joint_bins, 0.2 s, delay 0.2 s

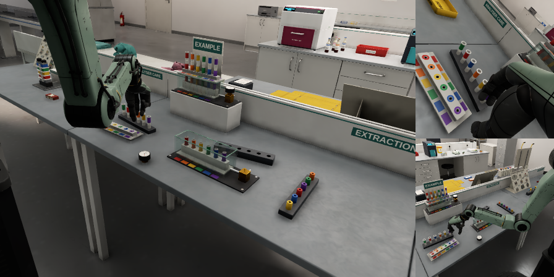R joints -48 9 91 -5 -63 8, 453 422 113, 0 -1 -100, 76 65 -1, 42, tips 19 25 149, 31 86 150, 9 87 150, -13 49 80. Torso joints 825. Base. Camera -92 -591 587, 61 65 -45, 75 -66 5

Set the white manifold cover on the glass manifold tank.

109 146 96 100 127 181 95 128 128 128 128 128 128 128 128 128 128 128 128 128 128 128 128
